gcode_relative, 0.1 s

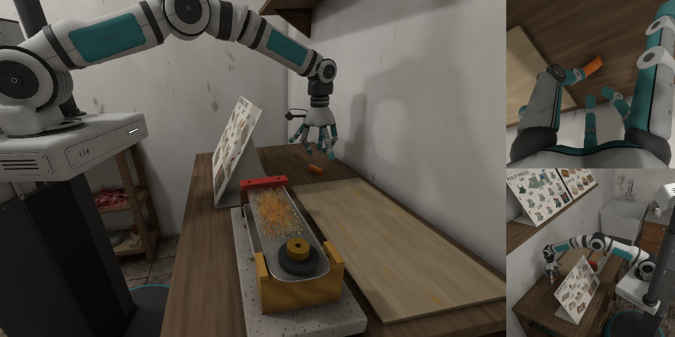R 711 308 91, 0 2 -100, 88 48 1, 38, tips 0 -27 147, 109 -35 133, 16 22 146, -16 22 146, -113 -36 129. Base. Camera 560 -467 361, -9 91 -40, 100 8 -6

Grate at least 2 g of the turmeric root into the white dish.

G91 G1 X-0.5 Y0.1 Z-6.5 A0.0 B0.0 C0.0 S38.5
